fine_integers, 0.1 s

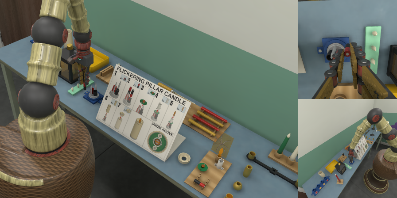R 539 122 112, 0 0 -100, 30 95 0, 12. Base. Camera -626 -565 1183, 73 21 -66, 35 -93 9
53927,12182,11196,4727,31004,-37,1217,0,0,0

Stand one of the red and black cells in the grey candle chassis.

55321,10538,12434,4735,31033,-38,855,-1,1,0
